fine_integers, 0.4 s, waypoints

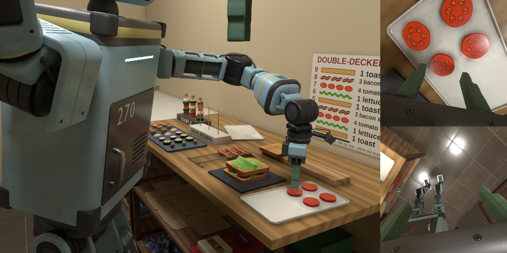R 360 -240 467, 0 0 -100, 0 -100 0, 110. L 496 230 53, 0 0 -100, -13 -99 0, 57. Base. Camera 403 -729 457, -23 94 -25, 97 23 0
35952,-23998,46690,-31414,-10,-39,11000,49600,22961,5252,-31312,2114,16,5665,0,0,0

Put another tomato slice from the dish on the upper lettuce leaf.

35943,-23993,46693,-31414,-10,-42,11000,49494,23140,4198,-31411,2143,15,5665,-14,13,-1
